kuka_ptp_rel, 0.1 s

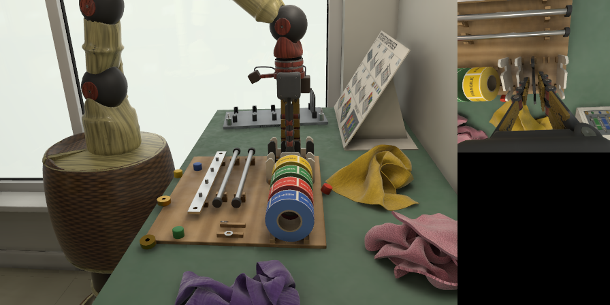R joints 12 10 25 93 0 52 -16, 573 -118 78, 0 -1 -100, -8 100 -1, 20. Torso joints 88. Camera 690 -1101 450, -25 90 -36, 97 24 -7

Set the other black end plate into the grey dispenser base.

PTP_REL {A1 0.09, A2 -0.17, A3 0.07, A4 0.12, A5 0.29, A6 -0.40, A7 -0.26}
GRIP(0.0)
